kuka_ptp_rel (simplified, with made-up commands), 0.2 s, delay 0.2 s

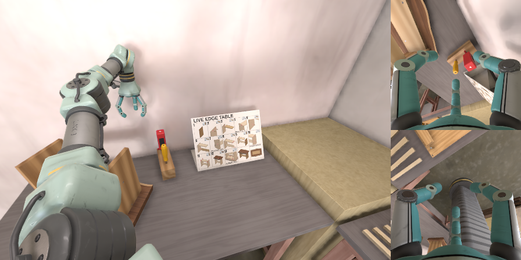R joints 117 70 -102 88 -129 131 -29, 459 -500 1212, -1 1 -100, -100 0 1, 60, tips 0 -38 147, 33 19 146, -33 19 146. L joints 125 72 -117 37 -136 128 -30, 372 741 1215, -3 3 -100, 59 81 0, 75, tips 0 45 146, 39 -23 146, -40 -23 146. Torso joints 498. Base. Head 45 33. Camera 103 54 1553, 58 60 -55, 71 -71 -1

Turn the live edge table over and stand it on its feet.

R: PTP_REL {A1 -0.99, A2 -0.84, A3 -0.10, A4 -2.31, A5 0.43, A6 -0.94, A7 -0.91}
R: GRIP(60.1)
L: PTP_REL {A1 -0.74, A2 -0.81, A3 0.20, A4 0.10, A5 0.34, A6 -0.05, A7 0.89}
L: GRIP(74.4)
SET_base({forward -44.7, left 23.3, turn_left 5.61})
